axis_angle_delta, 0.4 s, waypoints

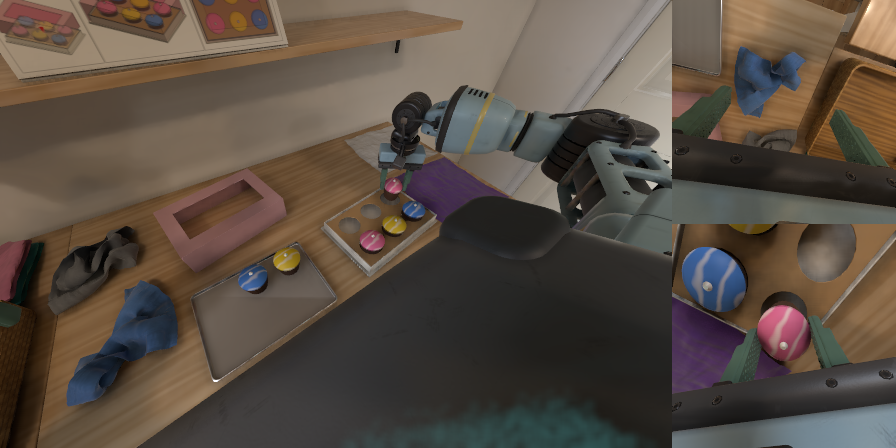R 466 -475 79, 0 0 -100, 65 76 0, 53. L 422 270 256, 0 0 -100, -1 100 0, 110. Base. Head -35 50. Camera 145 -44 510, 53 -37 -77, -57 -82 0

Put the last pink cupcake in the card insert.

right position: -0.1 0.0 -0.3; rotation: -0.35 -0.67 -0.65 0.1; gripper: 5.2
left position: 0.0 0.0 0.0
base: 0.0 0.0 0.0
